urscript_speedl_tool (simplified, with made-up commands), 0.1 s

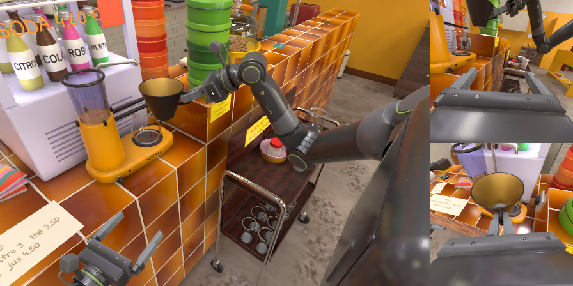R -66 353 648, -82 53 22, 27 1 96, 8. L -161 535 341, 46 -4 89, 89 -6 -46, 110. Camera 1472, 3 62 78, 100 -4 0

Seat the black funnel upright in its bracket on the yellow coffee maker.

right: speedl(in_tool([0.026, 0.031, 0.001, -0.04, 0.02, 0.05]), a=5)
right: rq_move(254)
left: speedl(in_tool([0.000, 0.000, 0.000, 0.00, 0.00, 0.00]), a=5)
left: rq_move(0)
